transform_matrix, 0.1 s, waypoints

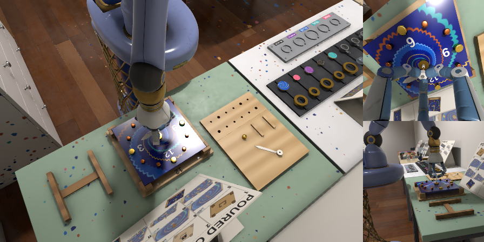R 407 -167 85, 0 0 -100, 85 52 0, 12, tips 0 -15 132, 11 6 132, -12 7 132. Base. Camera 721 -294 715, -41 29 -86, 55 83 1
matrix: -0.519 0.855 0.004 0.407 0.855 0.519 -0.001 -0.167 -0.003 0.003 -1.000 0.085; gripper: 0.012; thumb: 0.000 -0.015 0.132; index: 0.011 0.006 0.132; middle: -0.012 0.007 0.132
base: 0.000 0.000 0.000

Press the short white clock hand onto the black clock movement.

matrix: -0.511 0.860 0.008 0.408 0.860 0.511 0.003 -0.166 -0.002 0.009 -1.000 0.083; gripper: 0.000; thumb: 0.000 0.000 0.121; index: -0.007 -0.005 0.115; middle: 0.008 -0.004 0.115
base: 0.000 0.001 0.000
